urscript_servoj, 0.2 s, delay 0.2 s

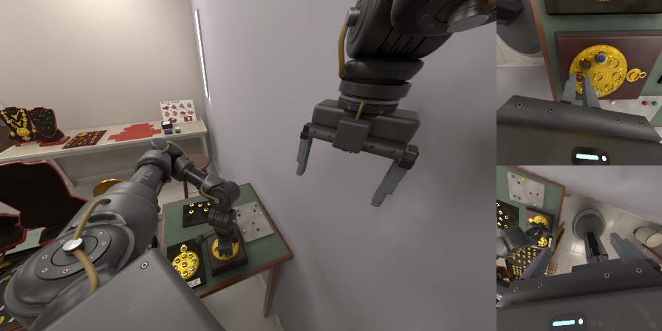R joints 158 -10 -117 90 -39 66 -154, 376 73 539, 0 0 -100, 0 -100 0, 110. L joints 81 55 -113 130 -69 -24 118, 339 336 70, 1 0 -100, 70 72 1, 13. Torso joints 882. Base. Camera 115 53 717, 65 52 -56, 62 -78 0
servoj([2.7595, -0.1805, -2.0429, 1.5669, -0.6843, 1.1534, -2.6928]) # right
rq_move(0) # right
servoj([1.4109, 0.9594, -1.9753, 2.2713, -1.2029, -0.4173, 2.0529]) # left
rq_move(225) # left
set_torso([0.882])
set_base([0.000, 0.000, 0.0000])

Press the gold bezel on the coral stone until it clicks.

servoj([2.7614, -0.1851, -2.0482, 1.5553, -0.6840, 1.1633, -2.6986]) # right
servoj([1.4111, 0.9604, -1.9734, 2.2769, -1.2040, -0.4111, 2.0576]) # left
set_torso([0.880])
set_base([0.000, 0.000, -0.0006])
